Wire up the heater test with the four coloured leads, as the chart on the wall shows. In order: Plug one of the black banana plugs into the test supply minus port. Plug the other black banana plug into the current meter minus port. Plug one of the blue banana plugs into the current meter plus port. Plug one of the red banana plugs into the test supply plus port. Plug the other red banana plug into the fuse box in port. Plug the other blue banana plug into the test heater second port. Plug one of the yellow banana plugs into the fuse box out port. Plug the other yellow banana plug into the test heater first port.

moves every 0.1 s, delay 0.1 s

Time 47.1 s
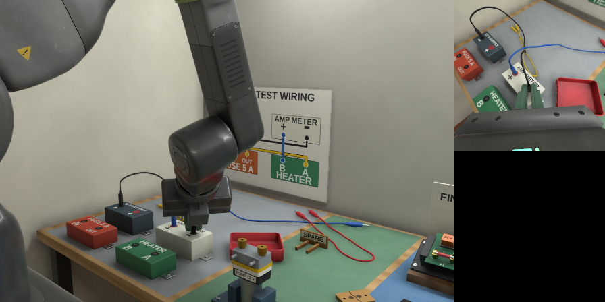C511 R489574437489574566598499518008e495436392

hold
hold
R499499499
R500497497
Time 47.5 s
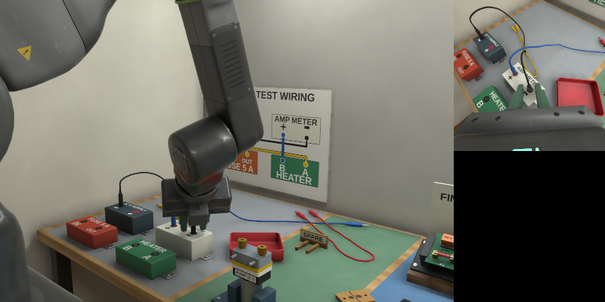C511 R489574437489574566598499518024e495436392

R501488490500503501500
R503478483500507503500
R504472482501511506500
R504471488502514509514
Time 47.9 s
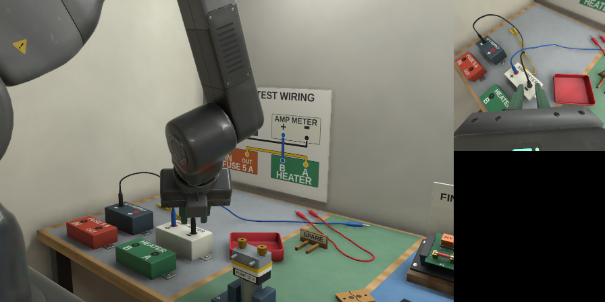C511 R490567433491574567599502511024e494431387

R508477499502515512500
R512485509502515513500
R515492514502515513500
R516496514502514513500
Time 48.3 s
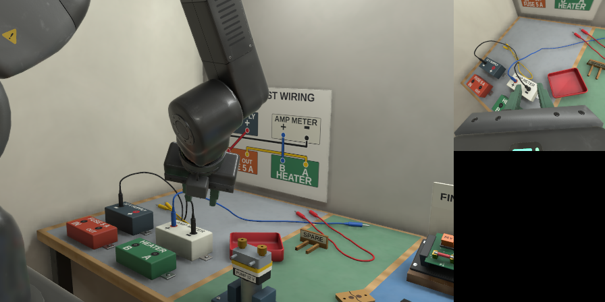C511 R494559433494571571597520489038e490424379

R517497514502514513500
R517498514501514513500
R516498514501513514500
R516499514502513514500
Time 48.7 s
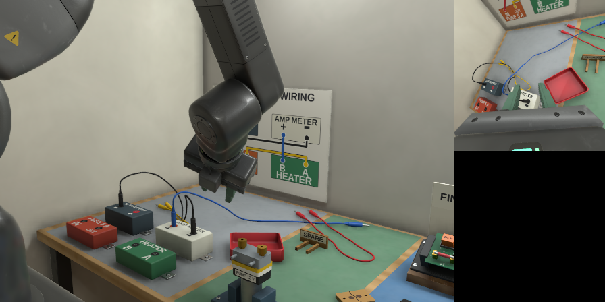C511 R501558440495568573587539470038e491425380

R516499514502513514500
R516499514501513514500
R516499514501513514500
R516499514501513515500
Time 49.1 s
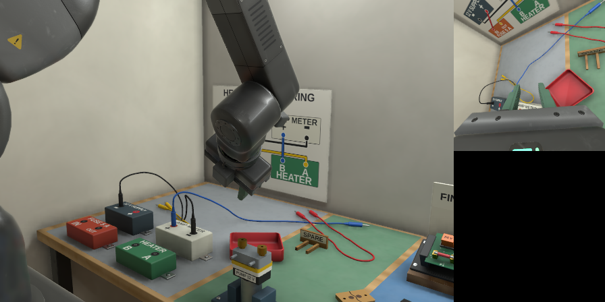C511 R508558446495566575570556456038e494428382

R516499514501513515500
R516499514501513514500
R516499514501512514500
R516499514501512515500
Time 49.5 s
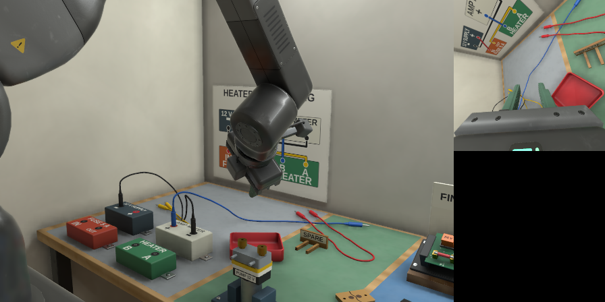C511 R515558452495564577546570445038e496431384

R516499515501513515500
R516499514501513515500
R516499514501512515500
R517498514501512515500
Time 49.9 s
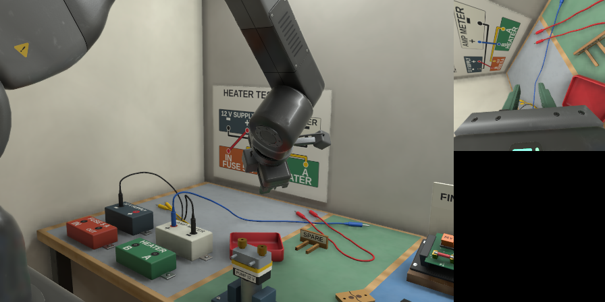C511 R522557459495561579518578440038e499434386

R517499514501512515500
R516499514501512515500
R516499515500512515500
R516499515500512516500
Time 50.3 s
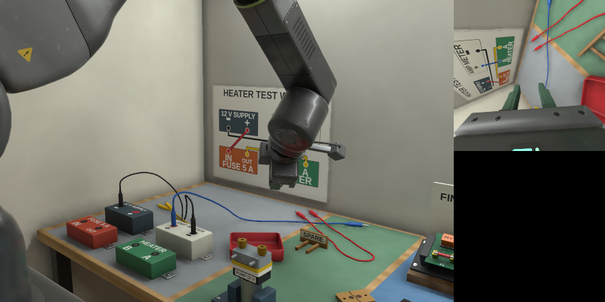C511 R530557465495560580489579440038e501438388

R516499514501512516500
R517499514501512515500
R516499514501511515500
R516498515501511515500
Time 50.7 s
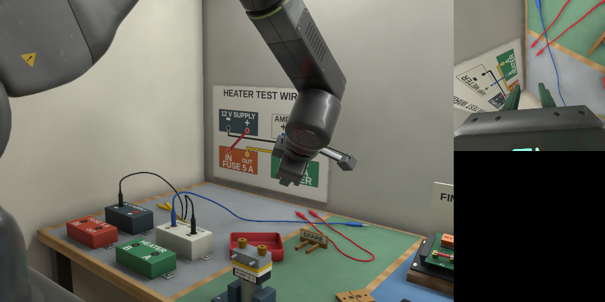C511 R537557472495558581461574445038e503442391

R517499514500512516500
R517500514500512516500
R516501514501511515500
R516503514501511515500
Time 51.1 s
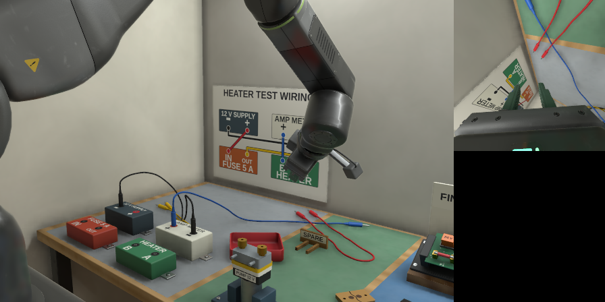C511 R544557479495557582436562454038e506446393

R515505513500511516500
R514508512499511516500
R512510511499511516500
R510513509499511516500
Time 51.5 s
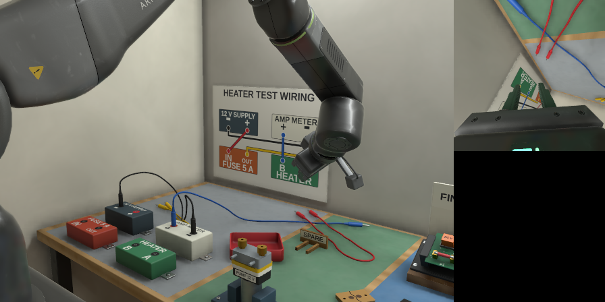C511 R551560484495556583417544465038e509453396

R508516507498511516500
R506517504498510516500
R502518502497510516500
R501519500497510516500
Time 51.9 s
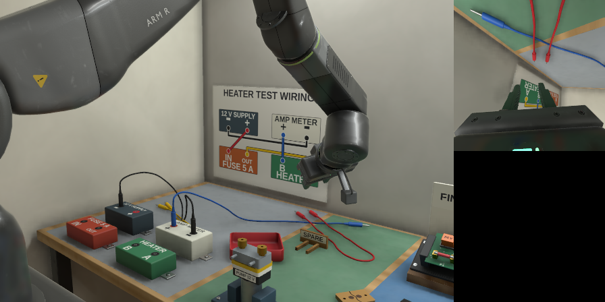C511 R554568487494557582405520478038e512460400

R499519500497508514500
R499518499497507511500
R499510499498504506500
hold
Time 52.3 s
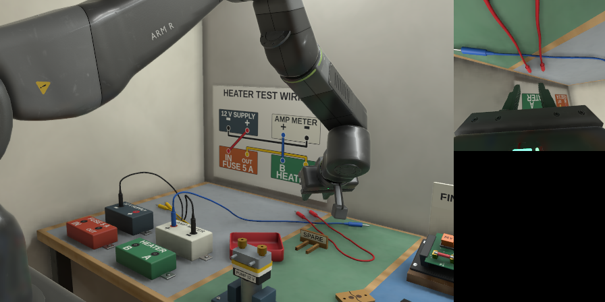C511 R554576487492560580401501489038e514466402

hold
hold
R500507500500501500486
R500515500
R499519500
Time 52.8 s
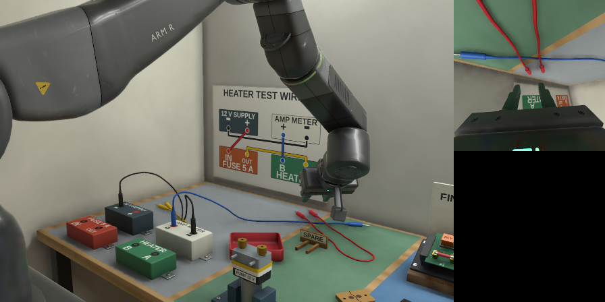C511 R554577487492560580401500490038e514468402

R500516500500501500500
R500512500
R499508499
R499504499
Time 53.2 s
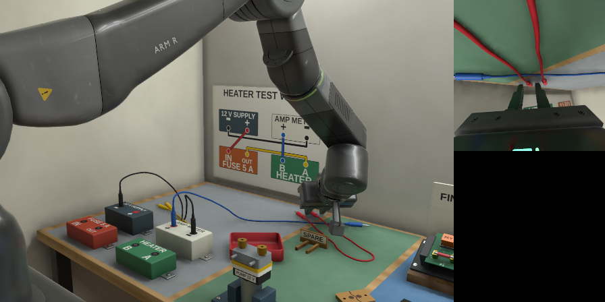C511 R555584488493560579400500491024e516473404

R500501499500500500476
hold
hold
hold
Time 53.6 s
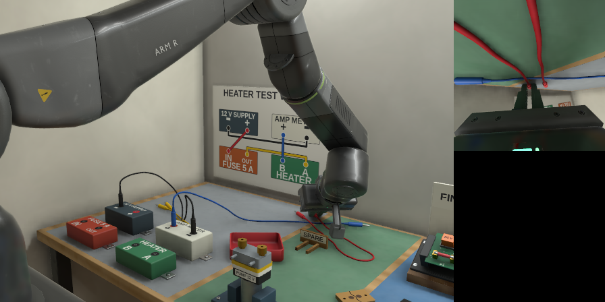C511 R555585487493560580400500491008e516474404

hold
hold
R494488499498498498500
R489475498496495495500
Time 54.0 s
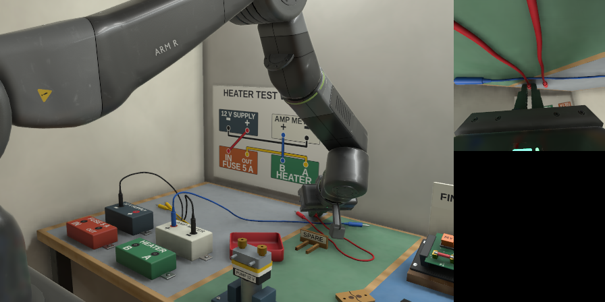C511 R555585487493560580400500491008e516474404

R487463497493492492500
R486460495490490490500
R486458496489489488500
R486459496490490488500
